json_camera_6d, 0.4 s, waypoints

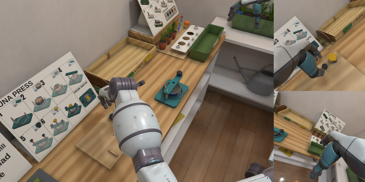R 553 -361 1124, 0 71 70, -76 -46 47, 119, tips 21 -14 152, 30 130 154, 6 130 155. L -116 79 1007, 0 71 70, 70 50 -51, 45, tips 22 -25 153, 34 -91 154, 9 -90 155. Camera 1756, 0 -71 -70
{"right": {"position": [0.553, -0.361, 1.124], "rotation": [-0.655, 0.528, -0.540, -0.755, -0.461, 0.466], "gripper": 0.119, "thumb": [0.021, -0.014, 0.152], "index": [0.030, 0.130, 0.154], "middle": [0.006, 0.130, 0.155]}, "left": {"position": [-0.116, 0.079, 1.007], "rotation": [0.718, -0.488, 0.496, 0.696, 0.502, -0.513], "gripper": 0.045, "thumb": [0.022, -0.025, 0.153], "index": [0.034, -0.091, 0.154], "middle": [0.009, -0.090, 0.155]}}

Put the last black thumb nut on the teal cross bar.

{"right": {"position": [0.553, -0.361, 1.124], "rotation": [-0.655, 0.529, -0.540, -0.755, -0.460, 0.466], "gripper": 0.119, "thumb": [0.021, -0.013, 0.152], "index": [0.030, 0.130, 0.154], "middle": [0.006, 0.130, 0.155]}, "left": {"position": [-0.117, 0.112, 1.040], "rotation": [0.718, -0.487, 0.497, 0.696, 0.501, -0.515], "gripper": 0.022, "thumb": [0.021, -0.037, 0.153], "index": [0.034, -0.079, 0.154], "middle": [0.009, -0.079, 0.155]}}
